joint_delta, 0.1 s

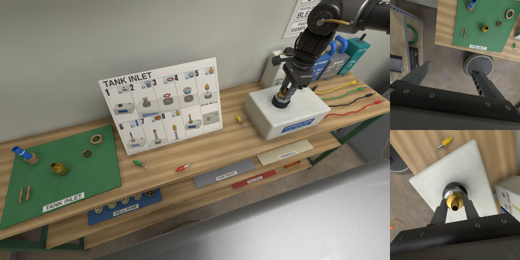R joints 110 59 -122 89 -76 10 42, 502 -512 166, 0 0 -100, 97 -23 0, 36. L joints -1 131 2 113 -72 37 120, 355 535 380, 0 0 -100, 0 -100 0, 110. Torso joints 737. Base. Camera 119 -21 642, 55 -17 -82, -30 -95 0

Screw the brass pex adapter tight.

R484504527497485492780492 L501498499501500498501500 T501 B500500500
